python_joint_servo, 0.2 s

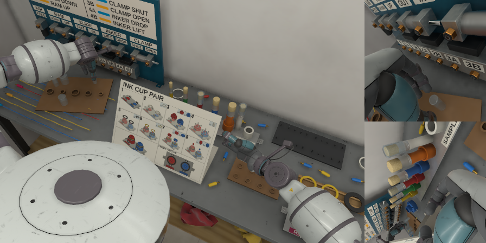R joints 90 58 -86 118 -56 16 -84, 630 4 190, -2 97 26, 45 24 -86, 11, tips 24 36 133, 26 80 136, 9 55 93. L joints 120 80 -110 95 51 -74 94, 665 707 82, 0 0 -100, -37 -93 0, 36, tips 21 -30 154, 33 -86 155, 9 -86 154. Torso joints 465. Base. Camera 40 -209 1059, 51 33 -80, 55 -84 1
right.servo_j([1.576, 1.015, -1.506, 2.060, -0.982, 0.282, -1.460])
right.gripper.move(0.011)
right.move_thumb(0.024, 0.036, 0.133)
right.move_index(0.026, 0.080, 0.136)
right.move_middle(0.009, 0.055, 0.093)
left.servo_j([2.092, 1.402, -1.918, 1.654, 0.893, -1.289, 1.633])
left.gripper.move(0.036)
left.move_thumb(0.021, -0.030, 0.154)
left.move_index(0.033, -0.086, 0.155)
left.move_middle(0.009, -0.086, 0.154)
torso.move(0.465)
base.move(0.000, 0.000, 0.000)

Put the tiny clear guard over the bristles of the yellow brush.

right.servo_j([1.576, 1.014, -1.505, 2.059, -0.981, 0.282, -1.461])
right.move_index(0.026, 0.080, 0.135)
left.servo_j([2.079, 1.380, -1.917, 1.619, 0.898, -1.270, 1.631])
left.gripper.move(0.028)
left.move_thumb(0.021, -0.035, 0.154)
left.move_index(0.033, -0.081, 0.155)
left.move_middle(0.009, -0.081, 0.154)
